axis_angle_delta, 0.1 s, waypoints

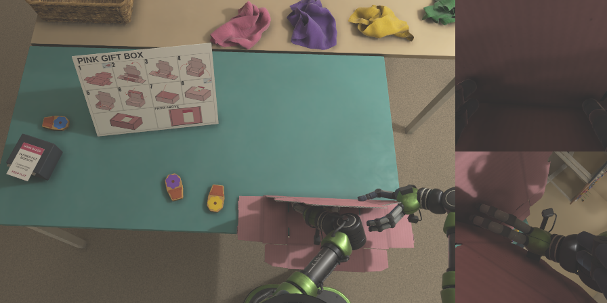R 415 -97 128, -25 90 -35, -81 0 59, 100, tips 0 -59 146, 12 58 147, -12 58 147. L 449 36 20, 47 -9 -88, 12 99 -4, 117, tips 0 67 146, 12 -68 146, -12 -66 147. Base. Camera 131 296 1309, 36 2 -93, 4 -100 0

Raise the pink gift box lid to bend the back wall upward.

right position: 2.7 -0.2 0.5; rotation: 0.90 0.45 0.00 10.7; gripper: 9.6; thumb: 0.0 0.4 0.1; index: 0.0 -0.1 0.0; middle: 0.0 -0.1 0.0
left position: -0.1 0.0 -0.8; rotation: -0.55 0.73 0.40 0.6; gripper: 10.3; thumb: 0.0 -0.6 0.2; index: 0.0 0.1 0.1; middle: 0.0 0.0 0.0
base: 0.0 -0.1 0.0
